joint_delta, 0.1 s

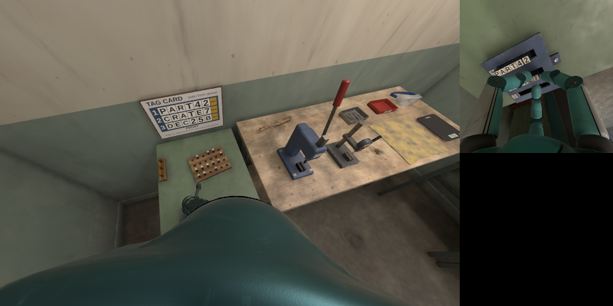R joints -46 -20 123 8 -66 166, 235 177 67, -2 -5 -100, -52 -85 5, 20, tips 0 -19 152, 16 9 152, -16 9 153. Torso joints 827. Base. Camera 99 9 858, 53 7 -84, 12 -99 0

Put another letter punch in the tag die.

R504514546491434440499t500500500i500501500m501499500
